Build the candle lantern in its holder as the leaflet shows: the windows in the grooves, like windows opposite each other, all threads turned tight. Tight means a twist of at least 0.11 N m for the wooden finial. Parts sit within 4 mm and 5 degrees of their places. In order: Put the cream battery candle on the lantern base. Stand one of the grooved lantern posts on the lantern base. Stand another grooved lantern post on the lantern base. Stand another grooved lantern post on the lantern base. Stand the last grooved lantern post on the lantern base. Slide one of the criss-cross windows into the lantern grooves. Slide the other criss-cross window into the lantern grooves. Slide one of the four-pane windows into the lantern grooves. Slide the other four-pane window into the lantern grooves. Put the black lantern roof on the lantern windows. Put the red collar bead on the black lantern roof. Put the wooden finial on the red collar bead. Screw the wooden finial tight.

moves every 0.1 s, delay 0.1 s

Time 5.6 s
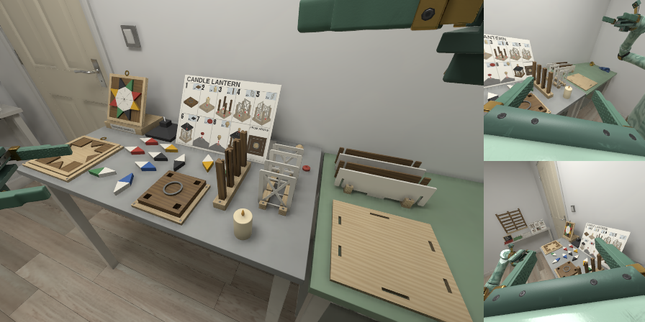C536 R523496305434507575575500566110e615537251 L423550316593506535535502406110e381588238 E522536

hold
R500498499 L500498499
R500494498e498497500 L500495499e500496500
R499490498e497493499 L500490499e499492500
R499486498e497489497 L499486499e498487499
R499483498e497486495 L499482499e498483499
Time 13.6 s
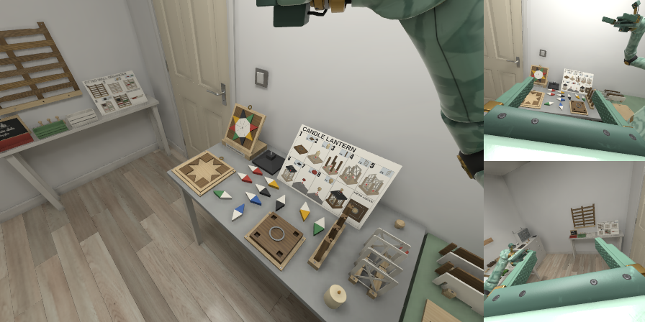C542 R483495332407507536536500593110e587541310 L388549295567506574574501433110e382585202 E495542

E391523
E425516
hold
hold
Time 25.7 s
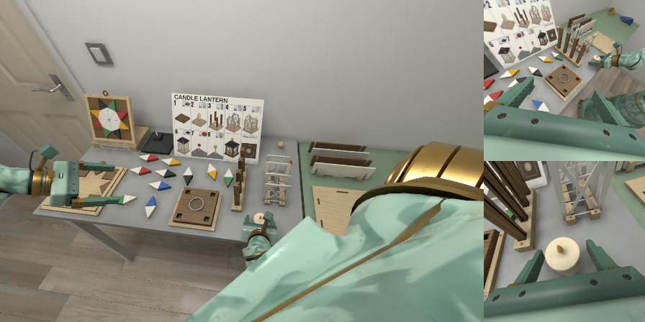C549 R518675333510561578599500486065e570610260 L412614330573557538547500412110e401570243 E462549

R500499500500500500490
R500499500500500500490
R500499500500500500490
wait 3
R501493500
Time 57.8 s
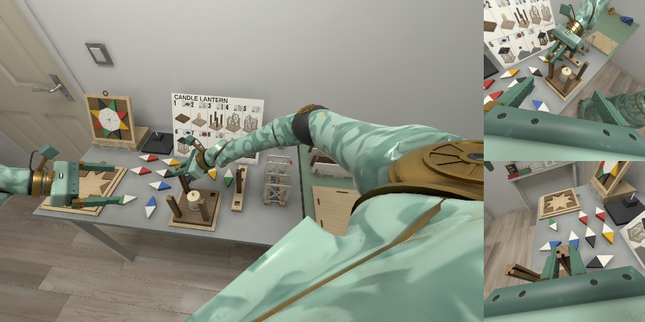C549 R439641364416553511513500599018e541569339 L412614330573557538547500412110e401570243 E462549

R500503500
R500502500
R500502499
R500502499
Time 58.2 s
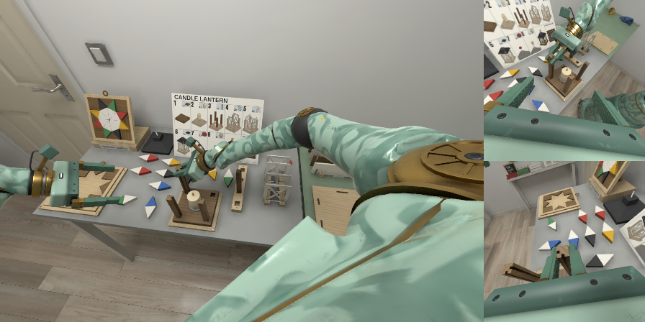C549 R439642364416553512514500599018e541571338 L412614330573557538547500412110e401570243 E462549

R500502500
R500503500
R500506499
R500500500
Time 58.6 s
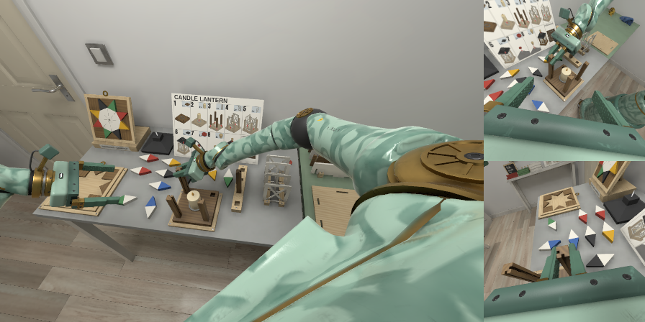C549 R439642364416553511514500599018e540571338 L412614330573557539547500412110e401570243 E462549

hold
R500500500
hold
hold
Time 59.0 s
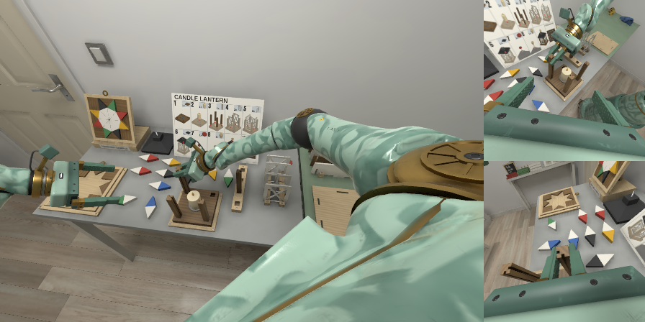C549 R439643364416553512514500599018e541571338 L413614330573557538547500412110e401570243 E462549

hold
hold
R501501499
R501503499
R501505499
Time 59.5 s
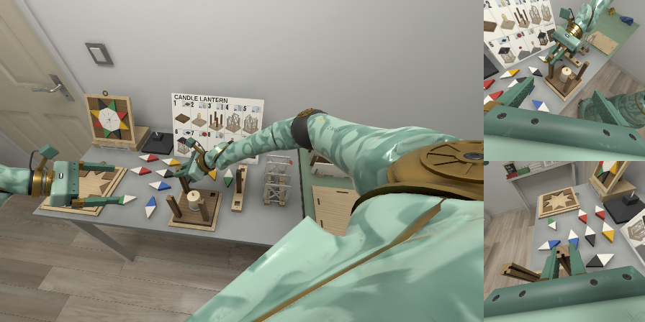C549 R439643364416553512514500599018e541572338 L412614330573557538547500412110e401570243 E462549

R500506499500500500500
R500504499
R500503499
R500504500
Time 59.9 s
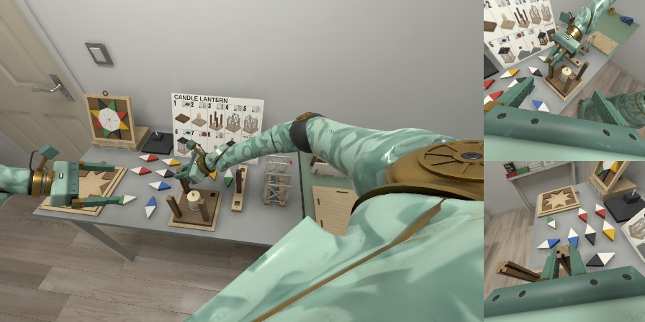C549 R439645364416553512514499599018e540573337 L412614330573557538547500412110e401570243 E462549

R500504500
R500504500
R500504499
hold
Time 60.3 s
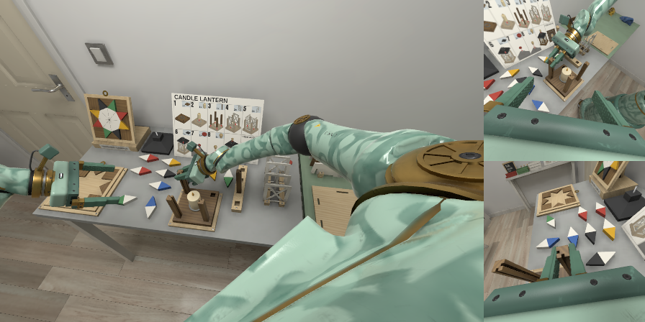C549 R439647364416553512514500599018e539575336 L412614330573557538547500412110e401570243 E462549

hold
hold
R501500500500500500521
hold
hold
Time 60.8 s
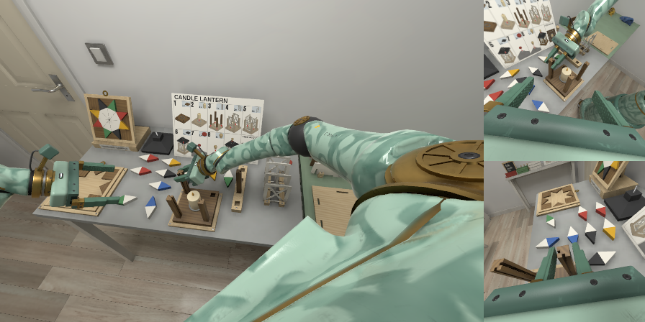C549 R439647364416553512514499599039e539575336 L412614330573557538547500412110e401570243 E462549

hold
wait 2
R500494499
R500482499
R503471500
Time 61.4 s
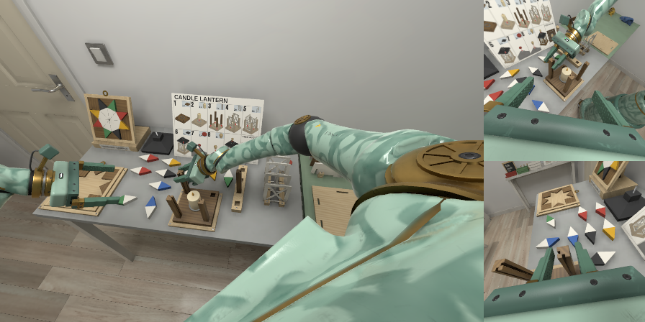C549 R439646364416553512514499599039e540575336 L412614330573557538547500412110e401570243 E462549

R510464500
R521468500500499499500
R538482500499499498500
R549495501499500497500
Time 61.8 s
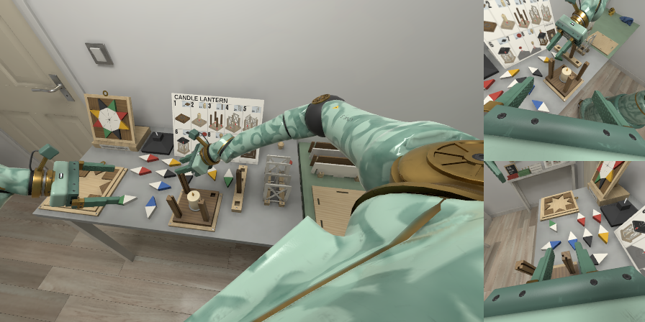C549 R446633364416554512513499599039e548565341 L413614330573557538547500412110e401570243 E462549

R554500501499500497500
R554501501499499497500
R554500501499499497500
R552500501
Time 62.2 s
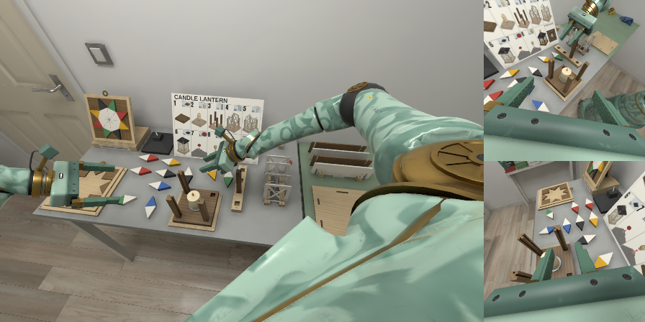C549 R468633365419557511513499599039e565558341 L412614330573557538547500412110e401570243 E462549

R549501500499500498500
R545502500499500497500
R539501500
R530503500499499498500
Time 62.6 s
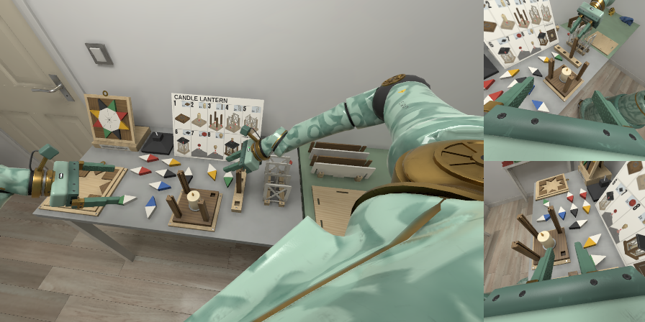C549 R488633365421560511514500599039e580552338 L412614330573557538547500412110e401570243 E462549

R520509500
R510509501e501502499
R505506500e498501501
hold
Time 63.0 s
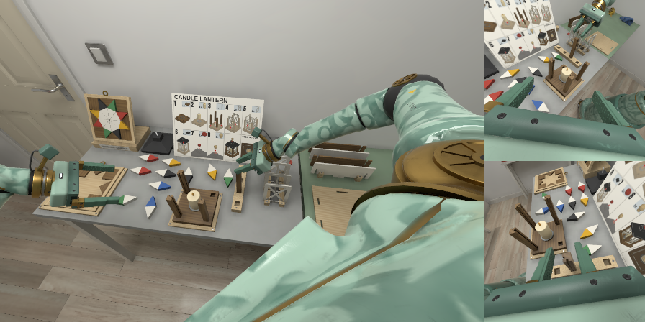C549 R495636365422561510513500599039e584551336 L412614330573557538547500412110e401570243 E462549

hold
hold
hold
R496508499501500500500
R494516499
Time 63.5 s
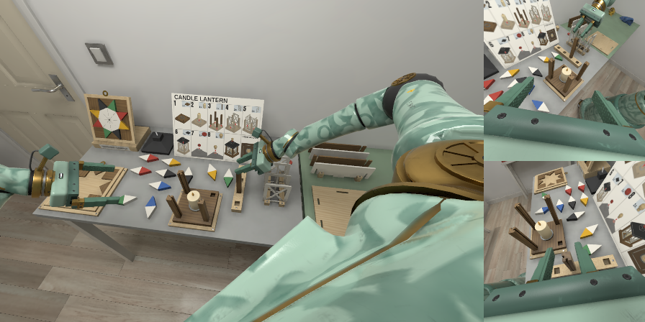C549 R496636365422561510513500599039e584551336 L412614330573557538547500412110e401570243 E462549

R494521500
R497520500
R499518500
R500514500
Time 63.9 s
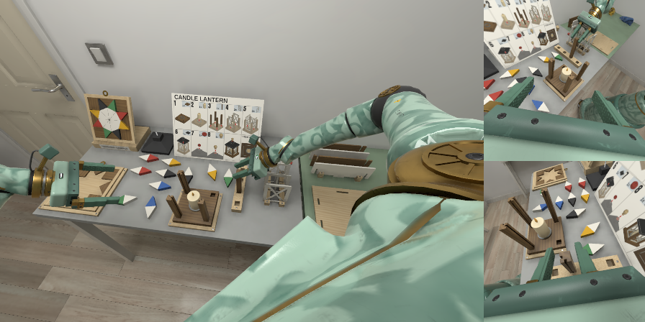C549 R493644365422561510513500599039e580558336 L412614330573557538547500412110e401570243 E462549

R500508500501501500500
hold
R500500499
hold
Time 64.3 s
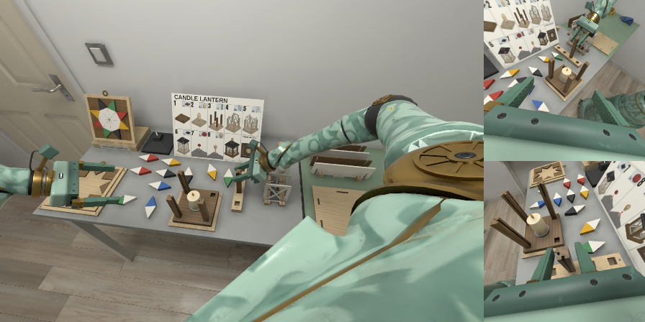C549 R493648366422561511514499599039e579561335 L412614330573557538547500412110e401570243 E462549

R500499499500500500461
R500499500
hold
hold
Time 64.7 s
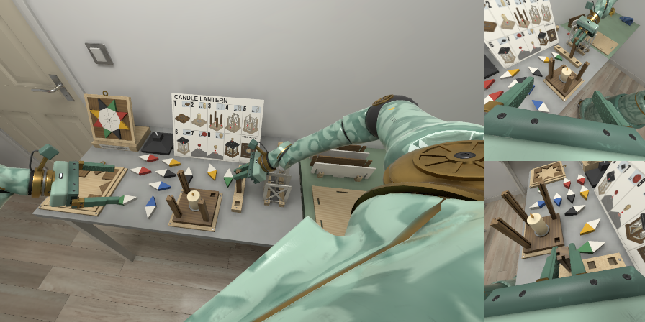C549 R493648365422561511514499599018e579561335 L412614330573557538547500412110e401570243 E462549

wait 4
R500498499
R499489499500501500500
R498480500500503500500
R494482500500509500500
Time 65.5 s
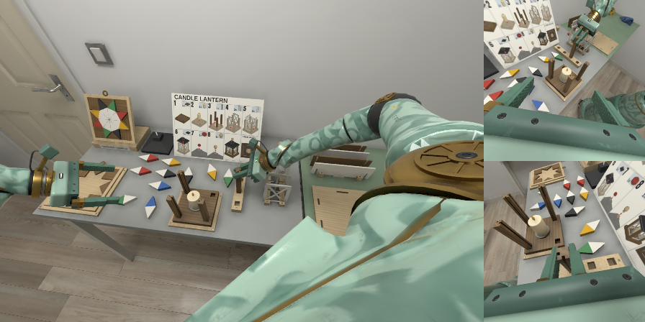C549 R493645365422561512515499599018e580560335 L412614330573557538547500412110e401570243 E462549

R490490499500514501500
R489495499500517500500
R489497501500519500500
R489497502500520500500
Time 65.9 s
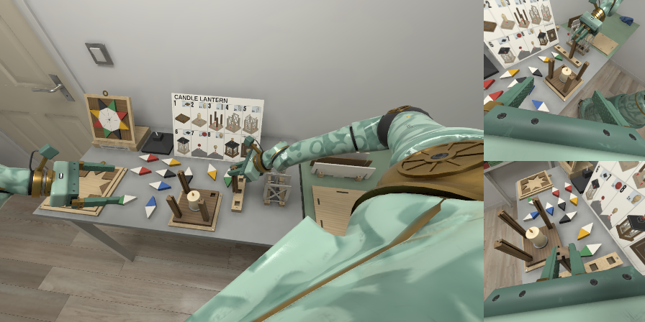C549 R489641365426562527534499594018e585565330 L412614330573557538547500412110e401570243 E462549

R489498501501520500500
R489498501501520500500
R489498500501520500500
R489497500500520501500
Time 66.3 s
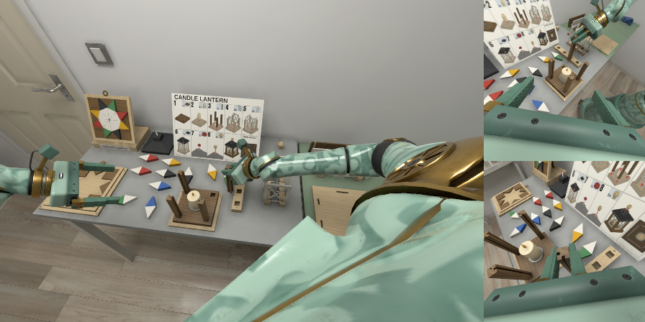C549 R484641366437562547560499580018e585579322 L412614330573557538547500412110e401570243 E462549

R489498499500520501500
R489498499501520500500
R489498499501520500500
R489498498500520500500
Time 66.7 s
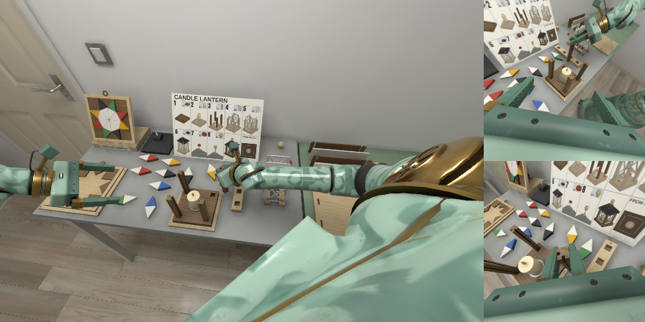C549 R480640366453561564580500560018e577591315 L412614330573557538547500412110e401570243 E462549

R489498498500520500500
R489498498500520500500
R489497497500520500500
R489497497501520499500
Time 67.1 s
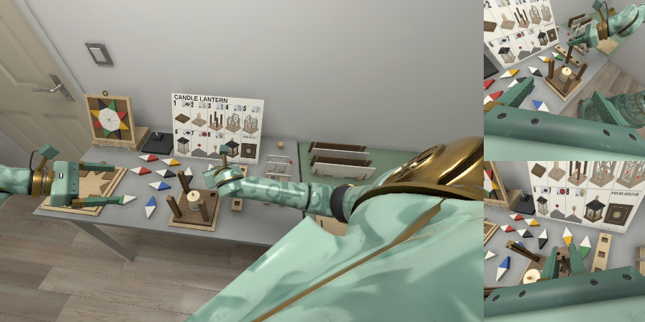C549 R476639365473562574594500534018e564602307 L412614330573557538547500412110e401570243 E462549

R489498497501519500500
R489498497500518500500
R490498497500517500500
R492497497500515500500
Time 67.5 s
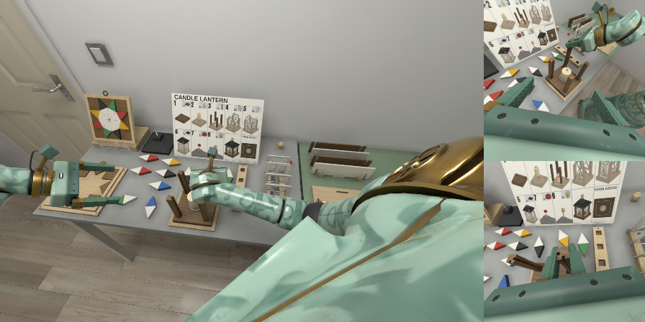C549 R473639364495562578600500507018e547608299 L412614330573557538547500412110e401570243 E462549

R493498497501513500500
R495502497501510500500
R496505498500507500500
R498504499
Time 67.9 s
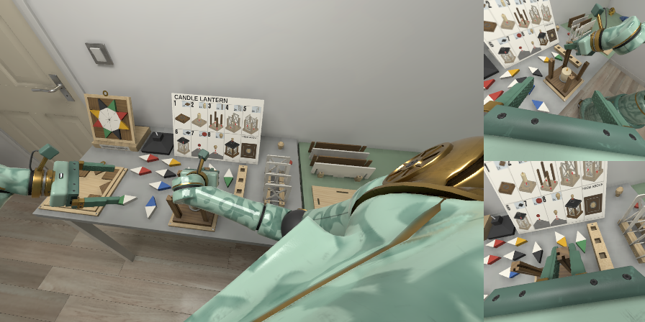C549 R470639363508561578599500489018e534608294 L413614330573557538547500412110e401570243 E462549

R500501500500501500500
hold
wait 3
R501501500
R502503500500501500500
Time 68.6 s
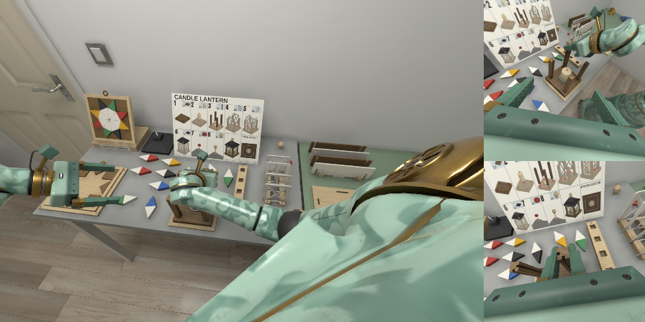C549 R470640363510562578599500487018e532608293 L412614330573557538547500412110e401570243 E462549

R503504501
R503504501500501500500
R503504501
R501503500
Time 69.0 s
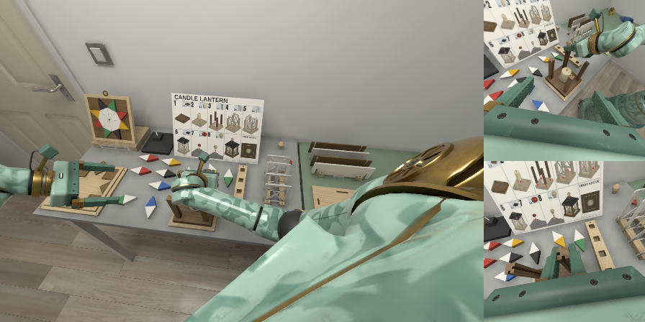C549 R471642364511562578599500486018e532608294 L412614330573557538547500412110e401570243 E462549

R500503499
R500502499
R500502500
R501502500
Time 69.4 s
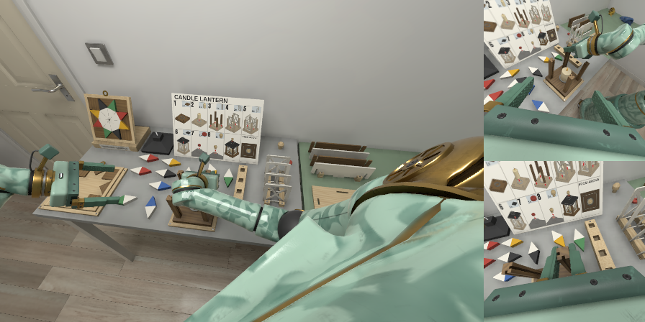C549 R471643364511562578599500486018e532608294 L412614330573557538547500412110e401570243 E462549

R501503499
R500505499
R500505500
R500505500
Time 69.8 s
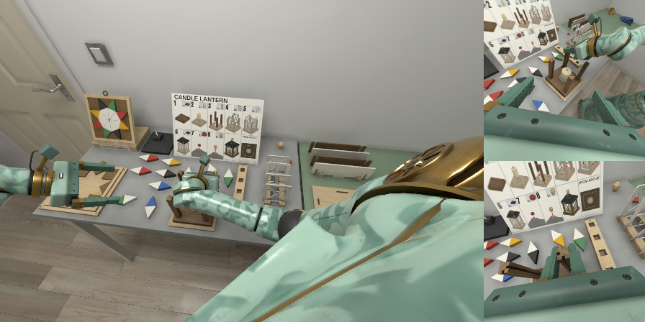C549 R471645364511561578599500486018e533608294 L412614330573557538547500412110e401570243 E462549

R500504499500500501500
R500504499
R500505499
R500505500
